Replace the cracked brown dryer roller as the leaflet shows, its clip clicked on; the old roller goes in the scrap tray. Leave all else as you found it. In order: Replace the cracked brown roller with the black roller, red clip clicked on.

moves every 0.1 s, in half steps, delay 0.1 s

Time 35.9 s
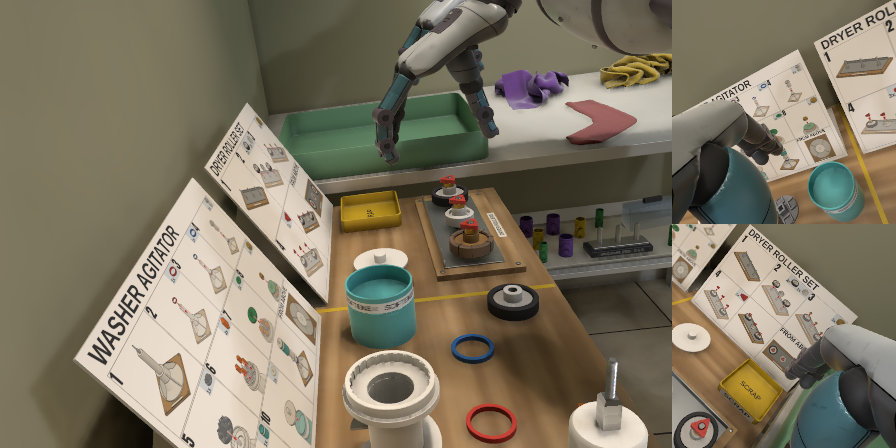C525 R549565557501600500403501475119t521486652i530630654m506630655e673457571 L527561438500600500597500525119t522514652i530370654m506370654e597530341

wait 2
R498500497498498501500
R495498494498498504500
R491498489497496505500e499504506
R488498484495494507500e497506510
R484498480493494511500e500512516
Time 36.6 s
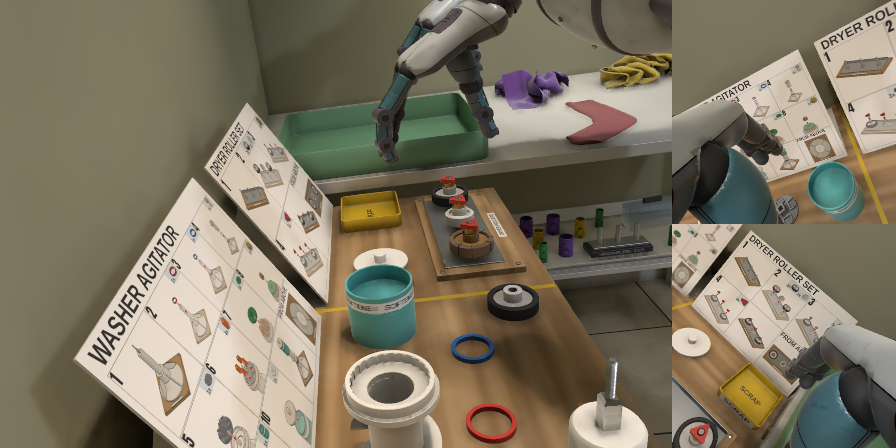C525 R547564556498600498404497473119t521486652i530630654m506630655e673458573 L527561438500600500597500525119t522514652i530370654m506370654e597530341

R480496478493492513500e502516522
R479492476492492516500e501520524
R476490476491492517500e503524526
R473490475489494519500e501528530
R470488475490494520500e500530533
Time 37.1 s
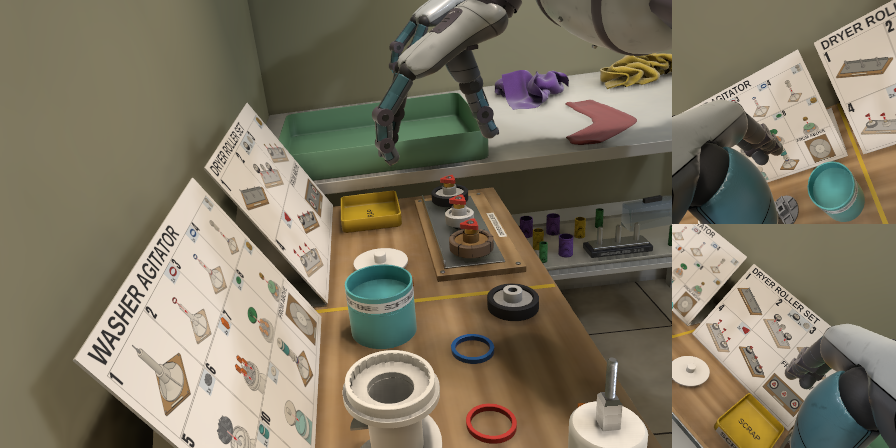C525 R541562549485598490407482467119t521486652i530630654m506630655e673463579 L527561438500600500597500525119t522514652i530370654m506370654e597530341

R470486478492496522500e500532536
R470486481493498523500e500536538
R469488484495500522500e498540540
R469490486496502521500e497542538
R471492489498504520500e497544538
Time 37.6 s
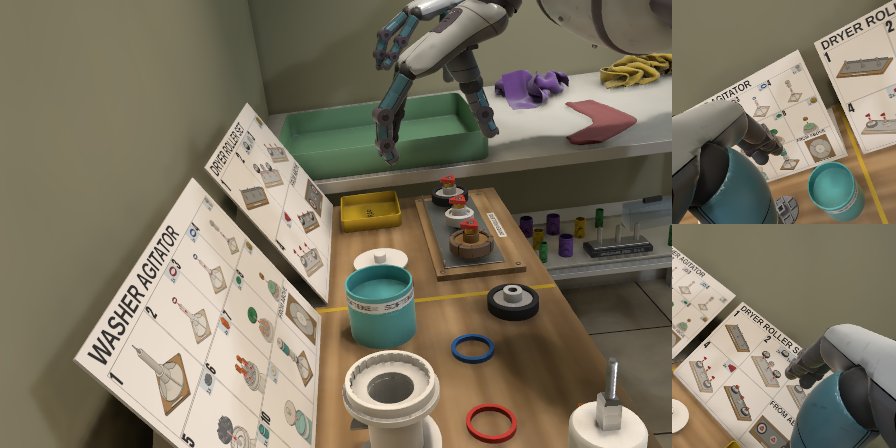C525 R532559543468593483413464466119t521486652i530630654m506630655e672470587 L527561438500600500597500525119t522514652i530370654m506370654e597530341

R474496493498506517500
R476502496500506513500
R480508498502506509500e491550537
R485512497504508505500e493554539
R489520496506508501500e491560540
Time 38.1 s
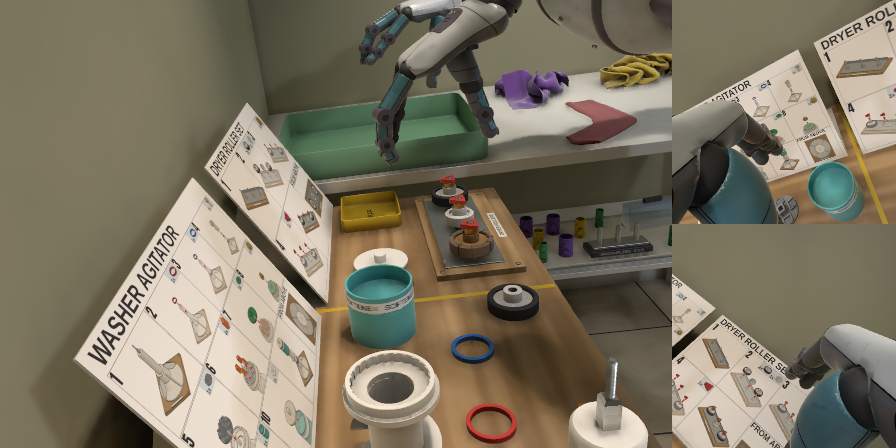C525 R524558541454588485417452471119t521486652i530630654m506630655e669484598 L527561438500600500597500525119t522514652i530370654m506370654e597530341

R496528498506506498500e489554534
R500528503508504494500e492546529
R506528511510506490500e494542525
R511528517512506486500e498534520
R518530519511504481500e498528514
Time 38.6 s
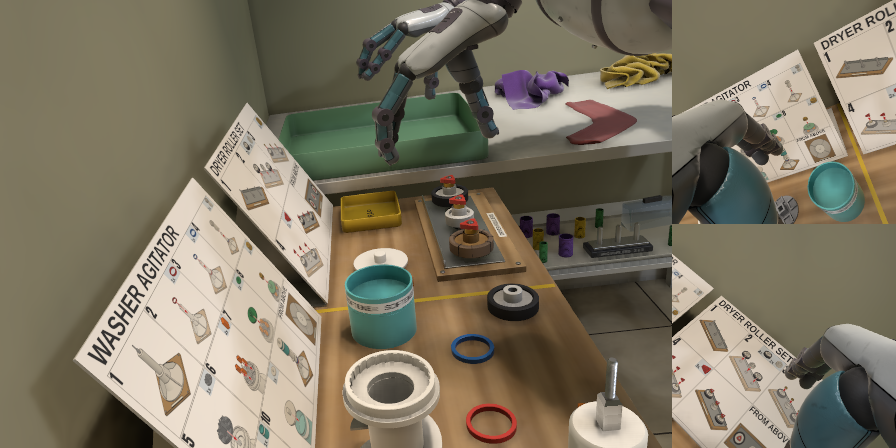C525 R524566543459591494413459473119t521486652i530630654m506630655e667496605 L527561438500600500597500525119t522514652i530370654m506370654e597530341

R523530513510500480500e499526511
R528530506508496478500e499524511
R532528498507494477500e496522511
R535526493505490478500e495522509
R534524488504488479500e495522509
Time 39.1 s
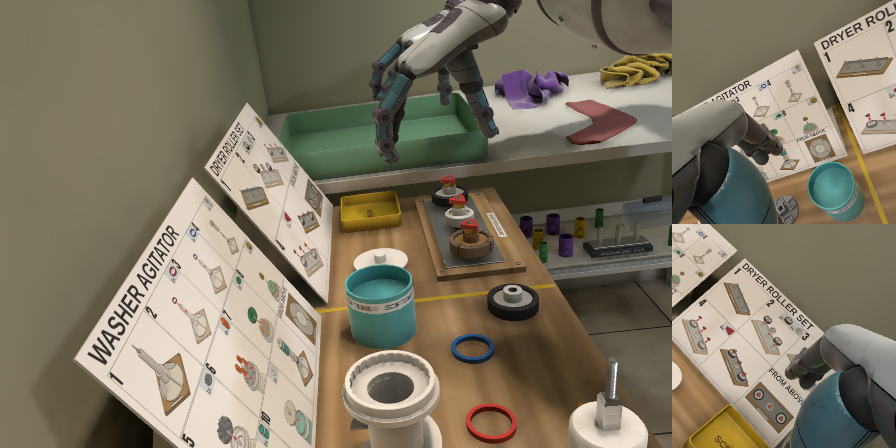C525 R532574545477597501408479468119t521486652i530630654m506630655e667503608 L527561438500600500597500525119t522514652i530370654m506370654e597530341

R534520486502486480500e493520508
R533516484502486480500e496518508
R530512484500486484500e495518507
R526508485499486486500e495516507
R523506487499486488500e495512504
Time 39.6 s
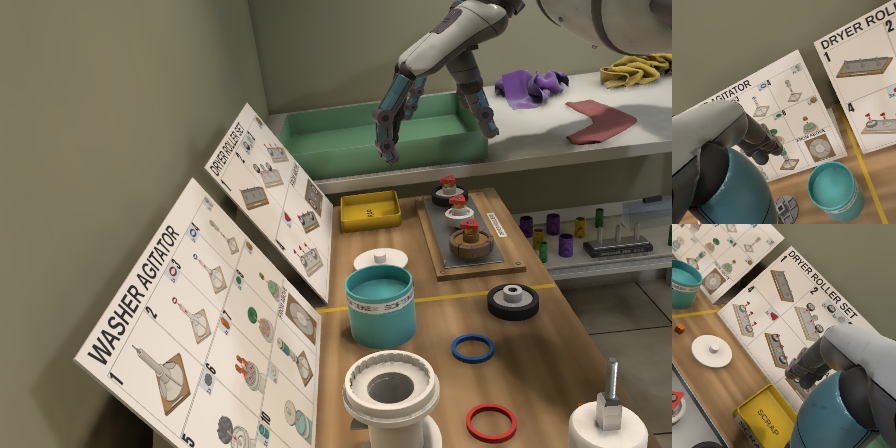C525 R542578541492600501410493457119t521486652i530630654m506630655e666507610 L527561438500600500597500525119t522514652i530370654m506370654e597530341

R519506488498488491500
R515504490499492493500
R509500493498496494500
R505500496
hold
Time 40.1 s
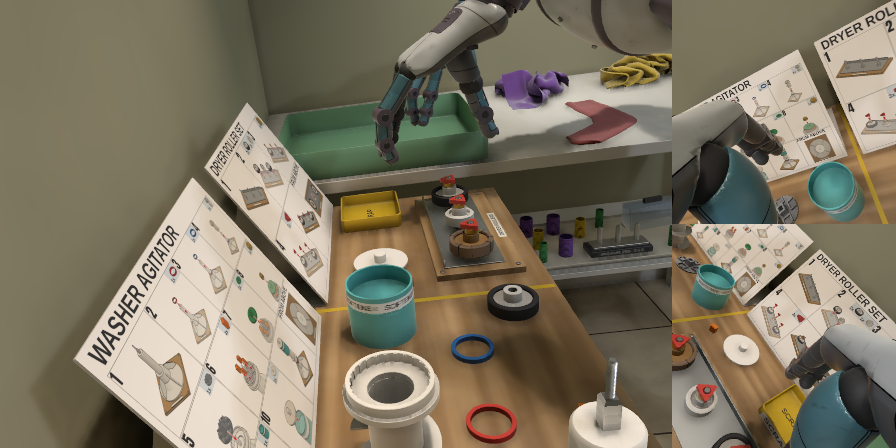C525 R547579538500600500414500448119t521486652i530630654m506630655e666510611 L527561438500600500597500525119t522514652i530370654m506370654e597530341

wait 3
Li501500500m501500500
Li503500500m502500500
Lm503500500
Li503500500
hold
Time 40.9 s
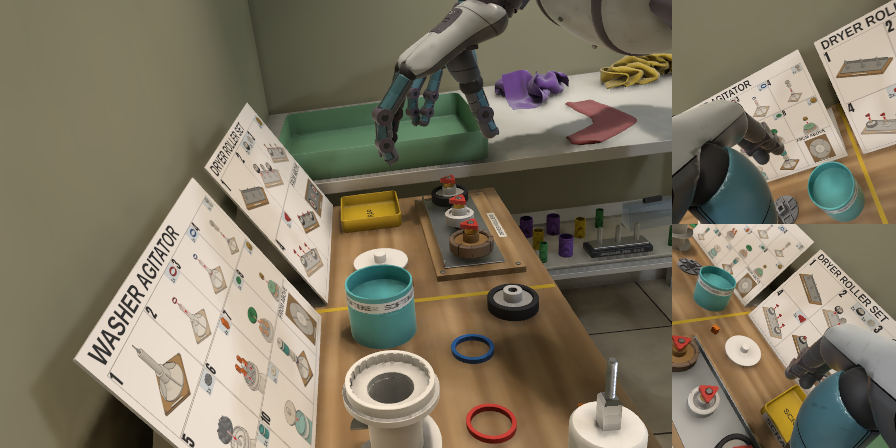C525 R547580538500600500414500448119t521486652i530630654m506630655e666510611 L527561438500600500597500525119t522514652i533371654m508370654e597530341

hold
hold
L509516518500502500500t500499500i500504501m500501500
L521534540500506500500t500496501i500507501m500505500
L530552558500510500500t500493501i500510501m500508500
L536560568500514500500t500491501i500510500m500510500
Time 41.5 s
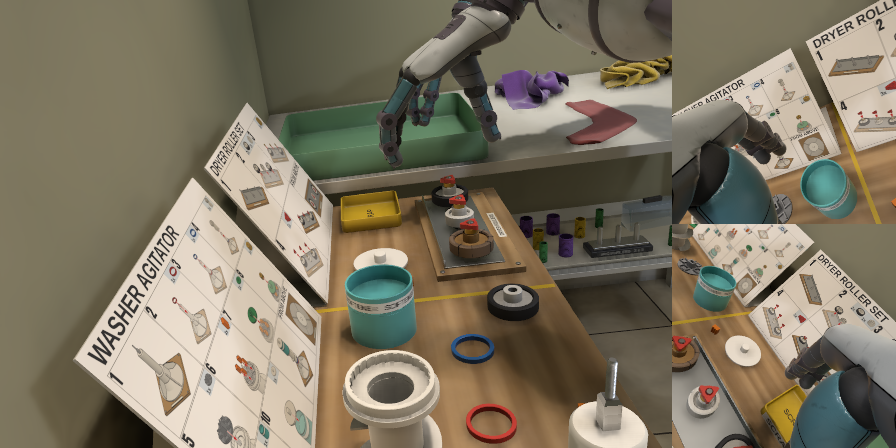C525 R547580538500600500414500448119t521486652i530630654m506630655e666510611 L529565443500600500597500523119t522512652i534375655m509371654e595532342

L540566573500518500500t500489501i500510500m500511500e480526536
L541566572500518500500t500489500i500510500m500511500e482526535
L541564575500518500500t500489500i500511500m500511500e480532539
L541562575500518500500t500489500i500511500m500511500e481530540
L541562575500516500500t500489500i500511500m500511500
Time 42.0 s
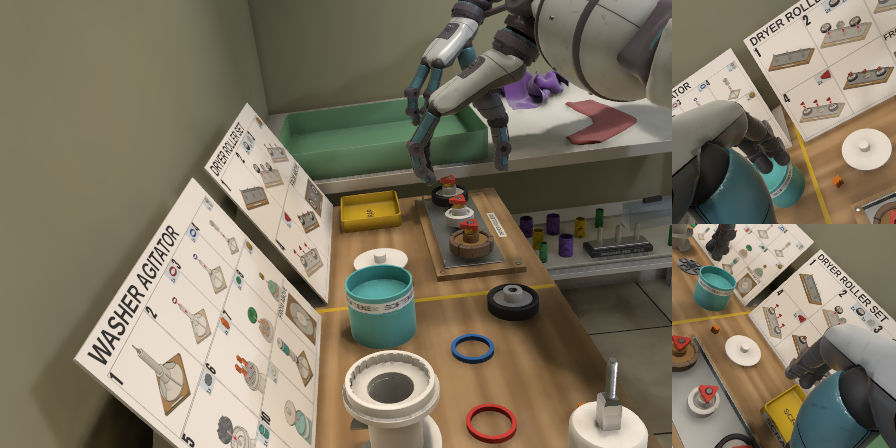C525 R547580538500600500414500448119t521486652i530630654m506630655e666510611 L540582462500600500600500508087t522496653i534391655m509388654e590540352

L539558572502512499500t500489500i500510500m500511500
L533548558502506499500t500490500i500511500m500511500
L523534543t500491500i500506500m500511500
L513518523t500491500i500506500m500506500
Lt500492500i500504500m500505500
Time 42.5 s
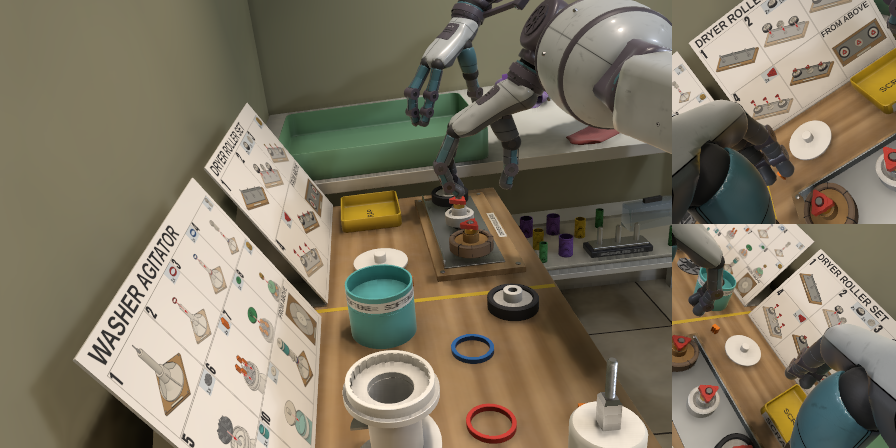C525 R547580539500600500414500448119t521486652i530630654m506630655e666510611 L549596480500600500600500499052t522480653i534407655m509407654e585548365

Lt500497500m500504500
Lt500497500
Lt500494499i500504499m500503499
Ri499500500m500492500 Lt501486497i499507498m500506498
Ri496500500m500468494 Lt501480495i499510497m500510497
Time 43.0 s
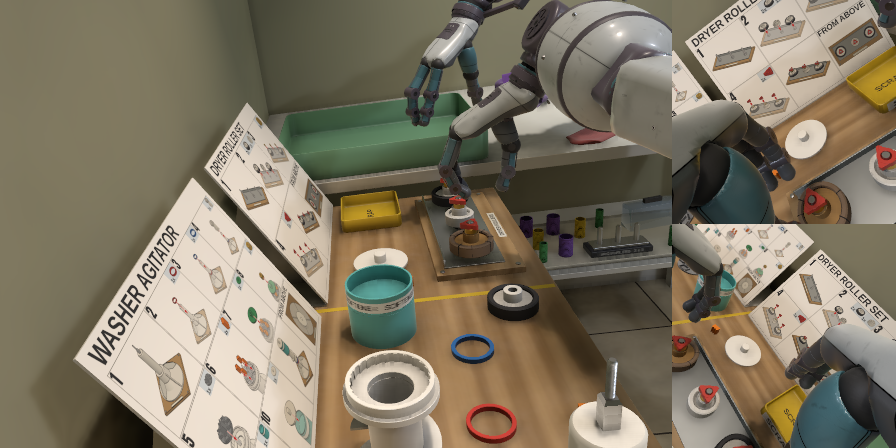C525 R547580538500600500414500448119t521486652i530630654m506630654e666510611 L549597480500600500600500499039t522471653i534413654m509412654e585548365

Ri493500499m501438471 Lt501483496i499507499
Ri493500499m502435445
Rm502459451 Li500501500m500501500
Lt500499500
Rm501497491
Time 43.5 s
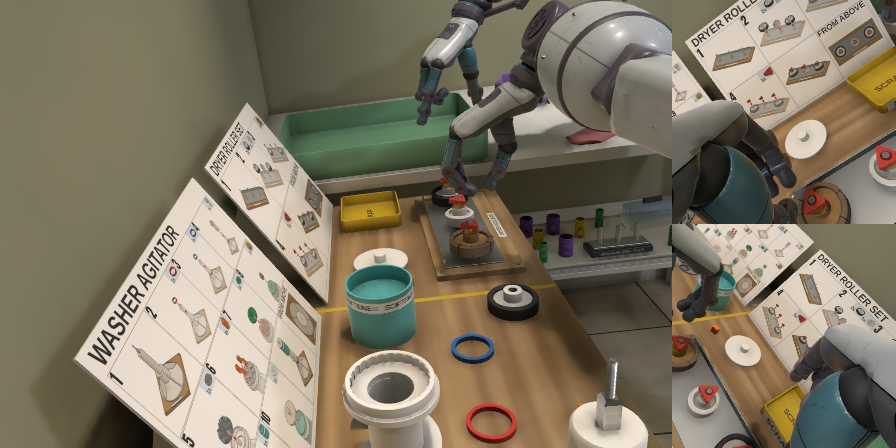C525 R547580538500600500414500448086t521486652i522629653m508556602e666510611 L549597480500600500600500499011t523452649i533421653m509421652e585548365

Rm501499493
hold
Lt498518504i501492502m500493503
Rt500501500i500492502 Lt498520504i501490502m500490503
Rt500504501i500489502 L492514503501504504500
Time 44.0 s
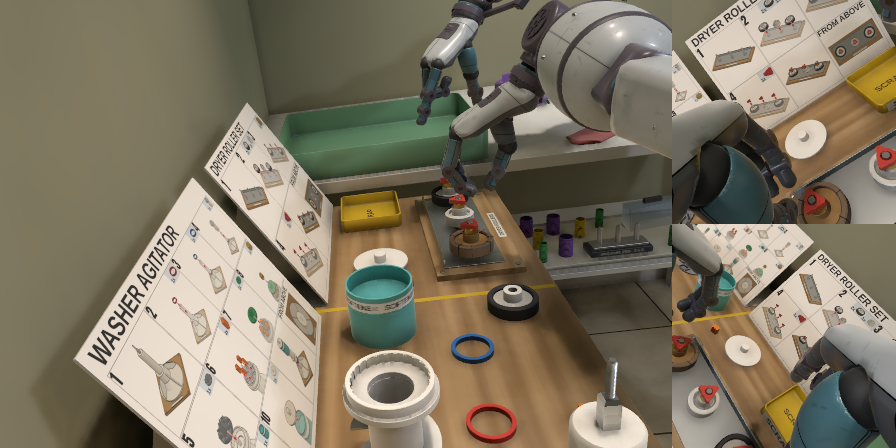C525 R547580538500600500414500448085t521486652i522629653m509555593e666510611 L549597480500600500600500499022t522460651i533418653m509417653e585548365

Rt500507501i500486501 L482532509500506510500e498510501
Rt500510501i500488500 L479550512500506510500e498518507
Rt500511501i500489500 L480560513501504507500e498530504
Rt500511500i500490500 L488556507501502504500e500530503
Rt500511500i500489494 L496544501
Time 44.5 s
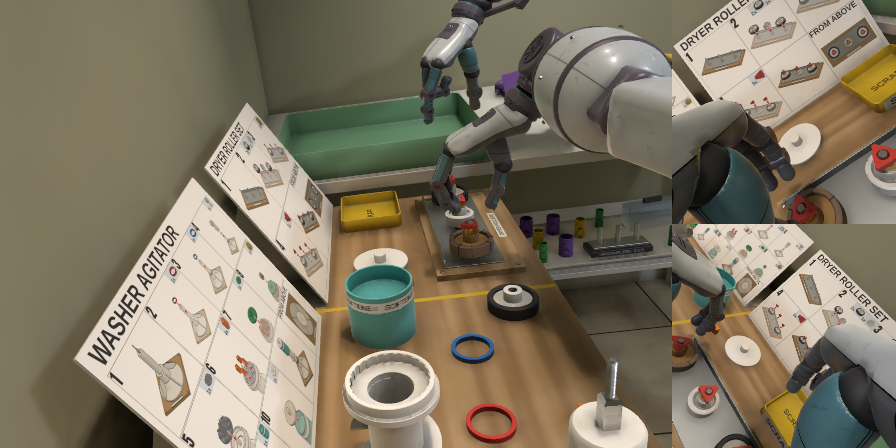C525 R547580538500600500414500448063t522498653i522609654m509554593e666510611 L545608483494600500600506495041t521472653i534412654m509411655e584554366

Rt500511500i501489489 L499530498
Rt500509498i502490484 L500524500
Rt500510491i502491486 L500516500
Rt502511485i502491492
Rt502510482i501497497
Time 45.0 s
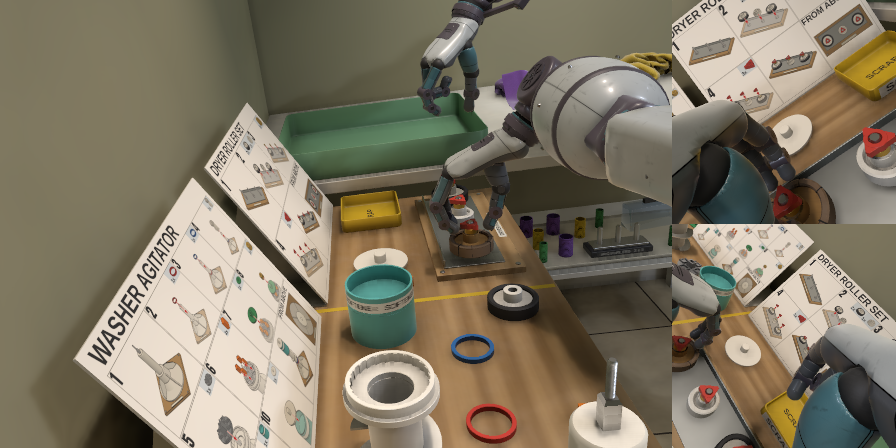C525 R547580538500600500414500448037t522516649i524591637m509554593e666510611 L544615483494600500600506495041t521473653i534412654m509411655e585558366

Rt501509487i500497499
Rt500509494i500498500
Rt500503498
Ri500498500 Lm500501500
Rt501500500 Lt501496500i500503500m500504500
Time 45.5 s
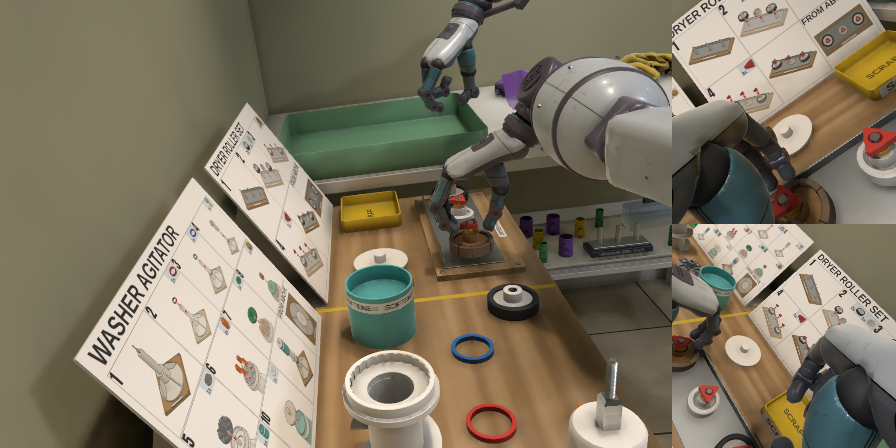C525 R547580538500600500414500448023t524528633i525587636m509554593e666510611 L544615483494600500600506495041t521473653i534412654m509411655e585558366

Rt500503500 Lt501495500i500504500m500505500
Rt500502500i500498499 Li500504500m500505500
Rt500505498i501495498m500500497 Lt500497500i500504500m500505500
Rt500500499i500499500m499500500 Lt500497500i500504500m500505500
Rt500501500i500502500m500500501 Li500504500m500505500
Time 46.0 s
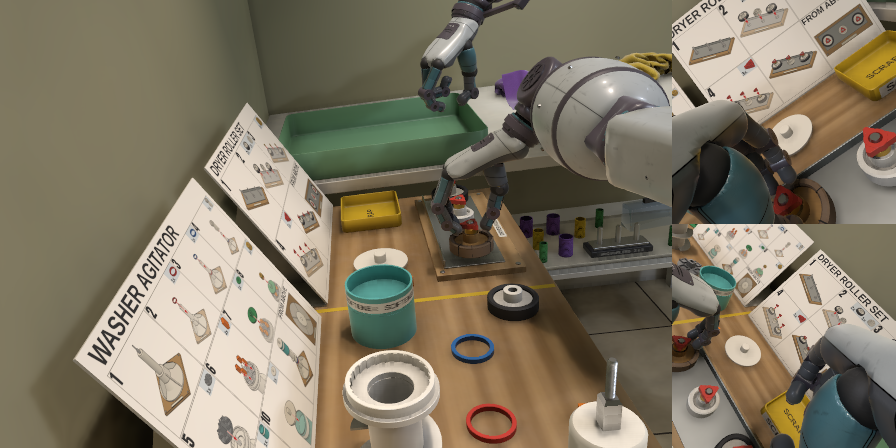C525 R547580538500600500414500448019t524530633i526584634m509555592e666510611 L544615483494600500600506495031t522468653i534416654m509417655e585558366

Lt500497500i500504500m500505500
Rt500500501i500502501 Lt500497500i500504500m500505500
Lt500497500i500504500m500505500
Lt500497500i500504500m500505500
Lt500496500i500504500m500506499
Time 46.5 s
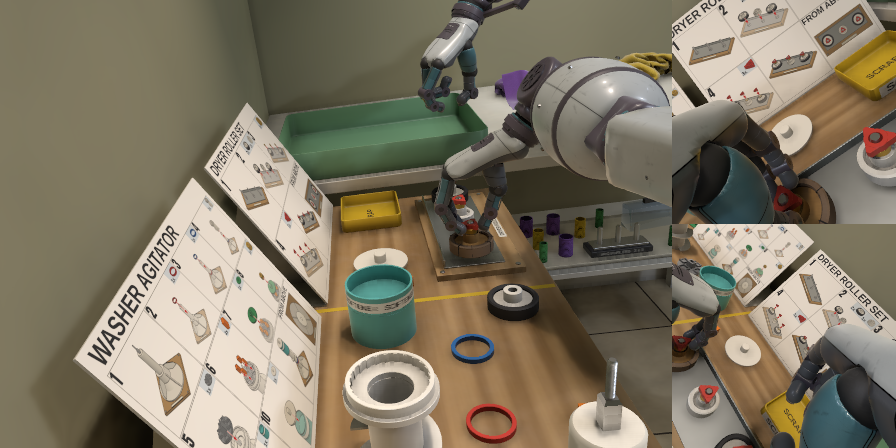C525 R547580538500600500414500448019t524531633i525586635m509554593e666510611 L544615483494600500600506495020t522464653i534422654m509424655e585558366

Lt499501500i500505500m500506499
Li499500500m500506499
Li500499500m500506499
Lm500507499
Lt500499500i500501500m500502499
